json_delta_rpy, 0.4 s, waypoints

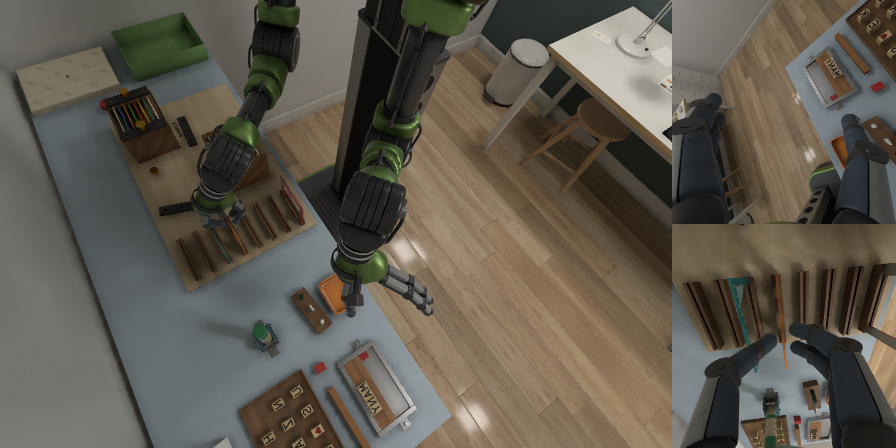R 490 136 133, -8 0 -100, -100 1 8, 13, tips 0 -16 146, 12 14 147, -12 14 146. L 336 535 319, -18 68 -71, 67 -45 -59, 126, tips 0 75 145, 12 -74 147, -12 -74 147. Base. Camera 521 545 917, -30 -30 -91, -83 55 9

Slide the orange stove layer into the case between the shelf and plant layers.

{"right": {"position": {"x": -1.2, "y": -7.0, "z": -11.9}, "rotation": {"roll": 0.0, "pitch": 0.0, "yaw": -0.5}, "thumb": {"thumb_x": 0.0, "thumb_y": 0.1, "thumb_z": 0.0}, "index": {"index_x": 0.0, "index_y": 0.1, "index_z": 0.0}, "middle": {"middle_x": 0.0, "middle_y": 0.1, "middle_z": 0.0}}, "left": {"position": {"x": 0.1, "y": 0.0, "z": 0.0}}, "base": {"forward": 0.0, "left": -0.1, "turn_left": 0.0}}
